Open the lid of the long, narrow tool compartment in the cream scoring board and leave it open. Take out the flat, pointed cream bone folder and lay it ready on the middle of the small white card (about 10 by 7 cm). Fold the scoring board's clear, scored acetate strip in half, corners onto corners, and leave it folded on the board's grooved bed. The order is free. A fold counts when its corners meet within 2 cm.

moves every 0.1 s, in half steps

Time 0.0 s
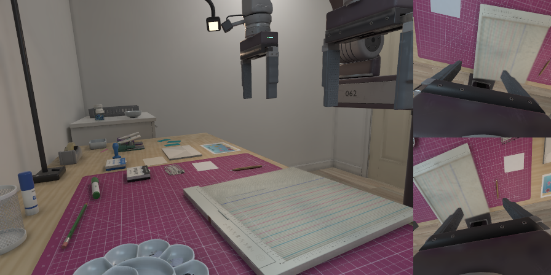C510 R531508411500600500468500595110e582407429 L557511344500600500468500595110e610407349

R503498501500500500460 L503498501500500500460
R492510486501488502460 L489512501502514503460
R477526463504470507460 L470536503504536511460
R462542443504456511460 L455552502507550517460
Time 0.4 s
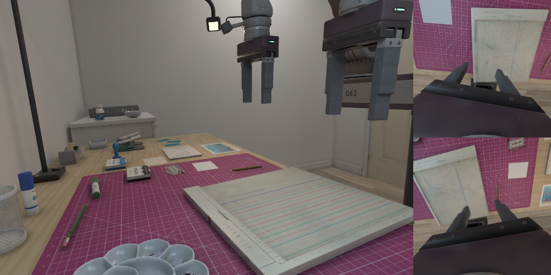C510 R528512405497600502454497589068e580409427 L553517345495600503485497599069e607409348

R452552430505446513460 L451558502508558518460
R449556425506440515460 L449558503508560518460
R450556422504438516470 L450558505509560520460
R450556422504438516500 L451558507509560520500
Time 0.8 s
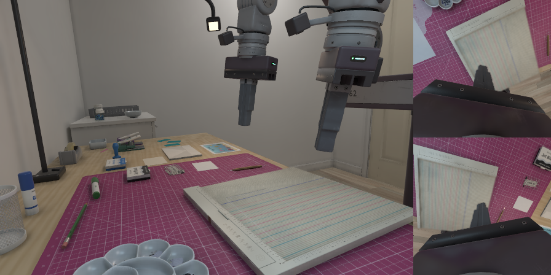C510 R517524389486599502422488561000e571418416 L542530346486598514530491595000e597416344

R448556423504440516500 L451558507509560520500
R448556423504440516500 L451558507509560520500
R447556422504438516500 L451558507507560521500
R449556421504438516500 L451558507507560521500
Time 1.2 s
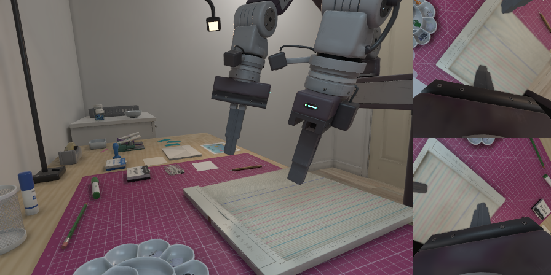C510 R505537372476597498405477520000e564431405 L531543347482595527569493572000e586428339

R449556421504438516500 L451558507509560520500
R449554421504438516500 L458550507508554518500
R450554422504440516500 L469538506506542515500
R456552433503448514500 L481522503503526510500
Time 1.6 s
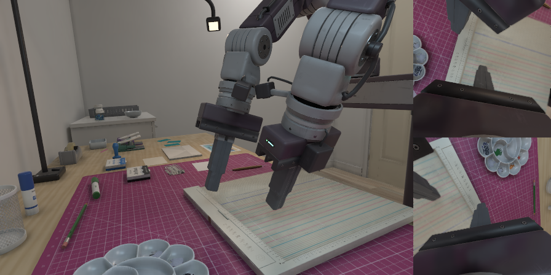C510 R495549355469595490408468476000e559449397 L523553348483591538590499543000e578444334

R467550449501460511500 L494508501
R478546469499474507500
R490542487
R503532501499498503500
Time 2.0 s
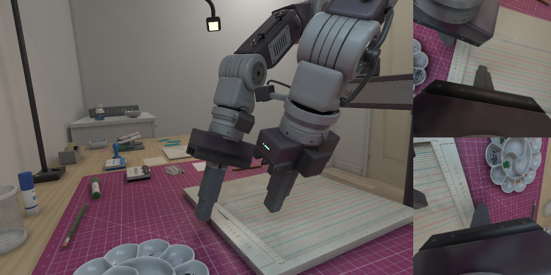C510 R491559349468594486415465462000e557465395 L522553348483591538591500541000e578446333

R513520507 L501498502
R528508514
R547500522
R556500526
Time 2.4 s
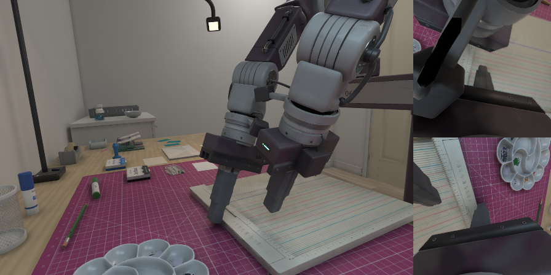C510 R498561353467593485415464462000e558459395 L522553348483591538591500541000e578446333

R552498524
R537486516
R513468507501500497524
R509468509507500484500
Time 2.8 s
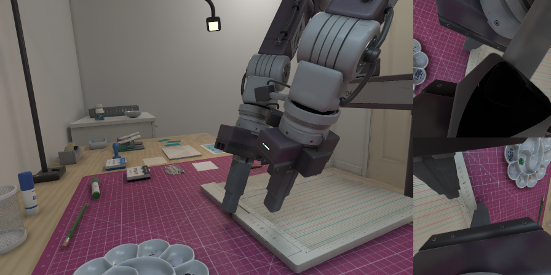C510 R504558355467593485415464462000e561450395 L522553348483591538591500541000e578446333

R528484517518500463500
R541500521519500453500
R541510516516500459500
R529518511510500474500
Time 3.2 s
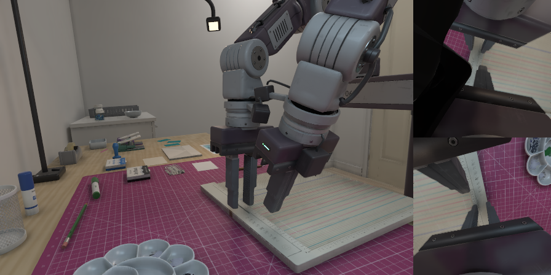C510 R511558359497600499409497459024e558459396 L522553348483591538591500541000e578446333

R516524507505500488500
R505520504
hold
hold
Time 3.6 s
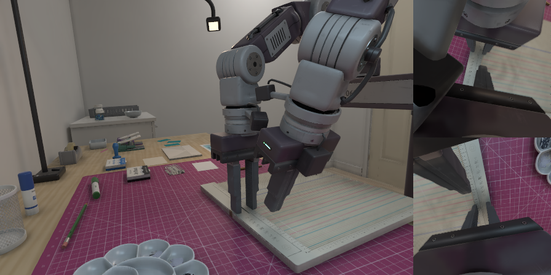C510 R512560359500600500409500459024e557465395 L522553348483591538591500541000e578446333

hold
R501508502500500500485 L500502500
R501504502 L500512500
R501500502 L500524500
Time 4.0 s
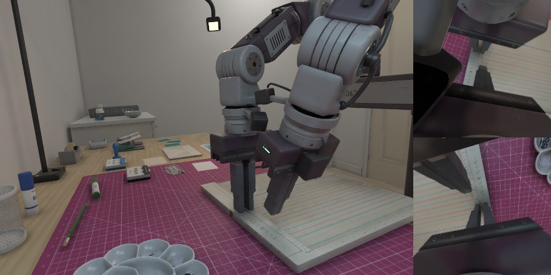C510 R512560359500600500409500459009e557465395 L522555348483591538591500541000e577447333

R501498502 L500528500
L502524499
L503514501
hold
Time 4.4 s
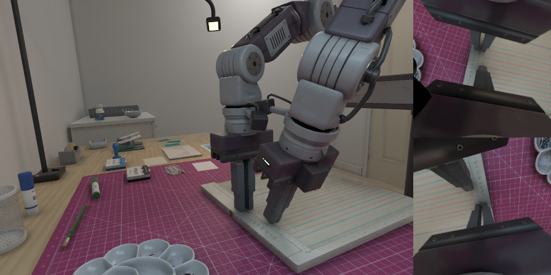C510 R512560359500600500409500459008e557464395 L522559347482591538591500541000e576451333

R500500500500500500492 L503508501500500500500
hold
hold
hold
R498498501
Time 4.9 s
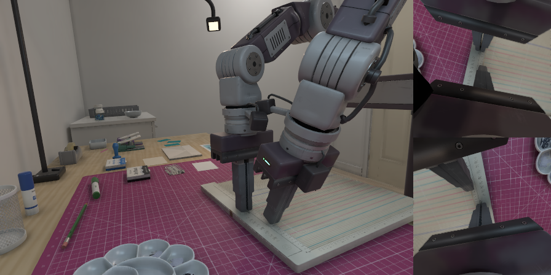C510 R512560359500600500409500459003e557465395 L522559347482590539591501541000e576451333

R498494501
R497490499
R497486499
R497486499
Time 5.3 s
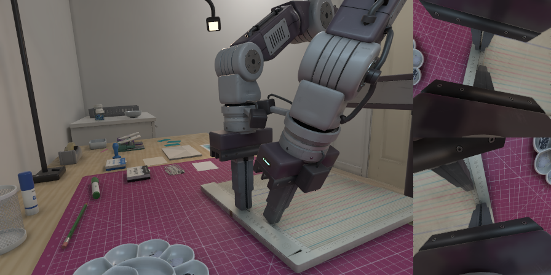C510 R512558359500600500409500459003e557465395 L522559347482590539591501541000e576451333

hold
hold
R500496500500500500523
hold
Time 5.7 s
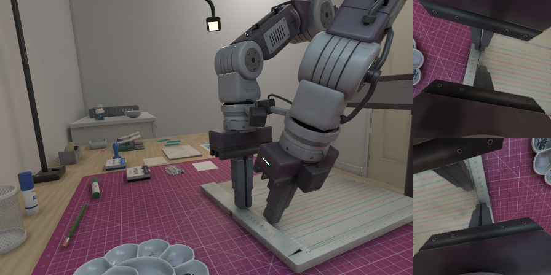C510 R511558359501600500409501459005e557464395 L522559347482590539591501541000e576451333

hold
hold
R500500500499500503500
R495504498494500515500
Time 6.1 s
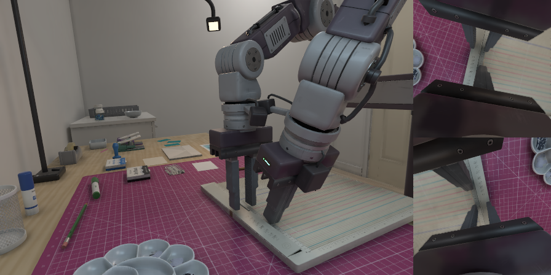C510 R511558359498600499409498459026e557464395 L522559347482590539591501541000e576451333

R492506493489500522500
R492504493493500516500
R491500496
hold
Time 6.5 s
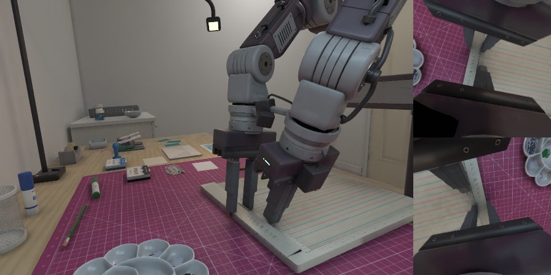C510 R509559358489599495409488460027e558457395 L522559347482590539591501541000e576451333

R496498500
R496494500499500503500
R495490498498500505500
R491486496496500509500
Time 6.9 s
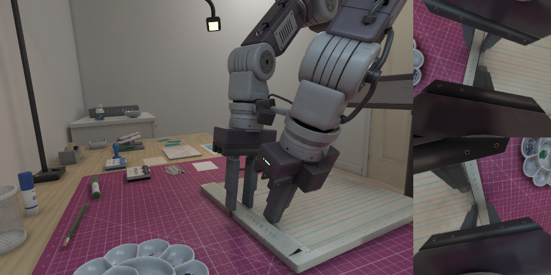C510 R509558358488599495410487459027e558456395 L522559347482590539591501541000e576451333

R486482496495500512500
R483482494493500513500
R482486492495500512500
R482486492495500512500
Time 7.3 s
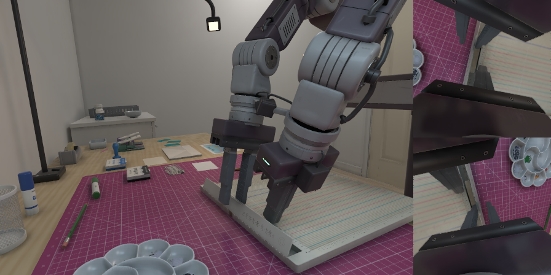C510 R506555356480597491411478460026e559451396 L522559347482590539591501541000e576451333

R483490491495500512500
R482494492496500509500
R482496492498500508500
R492488498498500505500 L504498503
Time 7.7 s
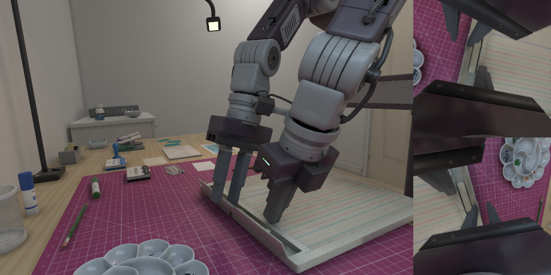C510 R501553354472595488413470461026e560451396 L522559347482591539591501541000e576451333

R502482503499500503522 L503486501
R500484521500500500500 L500472496494500501500
R492490539501500497500 L497466486488498502540
R483494553502500495500 L492476477479496503540
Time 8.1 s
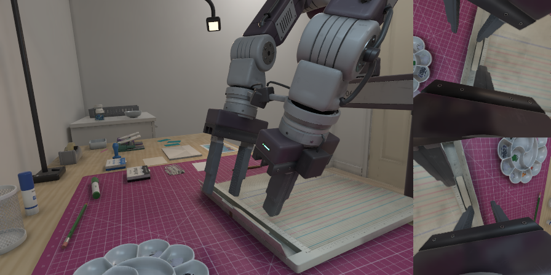C510 R500551360473596488413471461048e559447398 L521553345481593533591504542000e578446334

R481500561 L487490468471496502540
R478502563501500497500 L484498463468496504540
R477504561 L486498462468496504514
R477504558 L486496462468496504500
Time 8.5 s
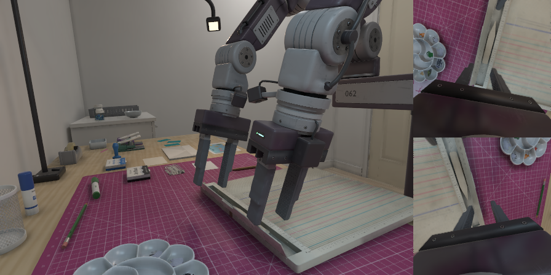C510 R495551371475596488412473460048e555446405 L518553338479597513589514542048e578443338

R479504553 L484496463469498506500
R484504541 L485496465469498506500
R490504528 L487496468472496504500
R496500514 L493496479483496503500
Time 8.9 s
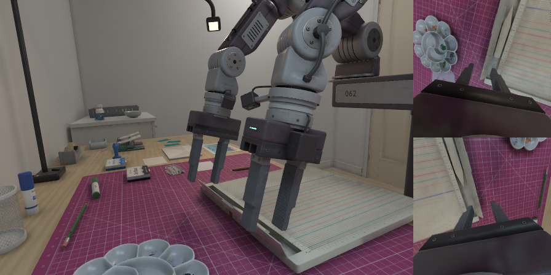C510 R491552380475596488412473461048e552446410 L514552330475596490588527540048e577442342

R500498504
L503498498498500501500
L503498501
hold
